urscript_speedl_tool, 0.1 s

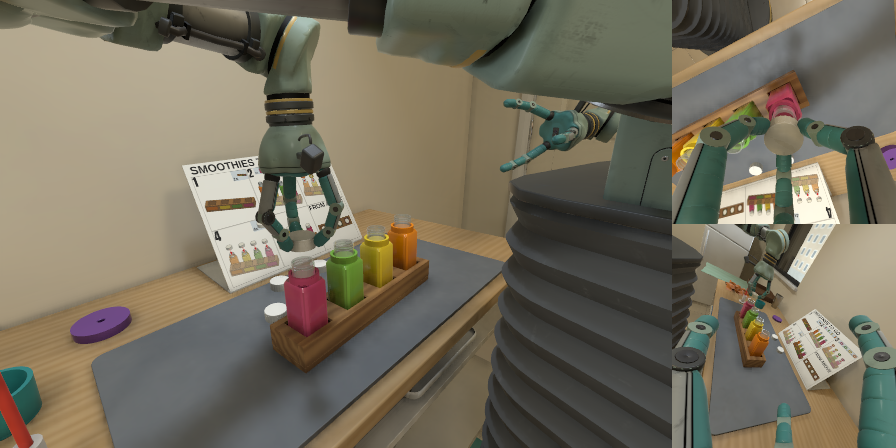R 399 57 705, -95 8 -30, -30 -1 95, 142, tips 0 -82 147, 71 41 147, -71 41 147. L -57 153 417, 0 100 0, -64 0 -76, 34, tips 0 25 146, 22 -12 146, -22 -13 146. Base. Camera 346, -2 31 95, 100 5 0

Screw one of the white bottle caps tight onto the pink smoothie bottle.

speedl(in_tool([0.000, 0.000, 0.000, 0.00, 0.00, 0.00]), a=5) # right
rq_move(0) # right
set_thumb([0.000, 0.000, 0.000]) # right
set_index([0.000, 0.000, 0.000]) # right
set_middle([0.000, 0.000, 0.000]) # right
speedl(in_tool([0.002, 0.002, 0.006, 0.00, 0.00, 0.00]), a=5) # left
rq_move(220) # left
set_thumb([0.000, 0.000, 0.000]) # left
set_index([0.000, 0.000, 0.000]) # left
set_middle([0.000, 0.000, 0.000]) # left
set_base([0.000, 0.000, 0.00])
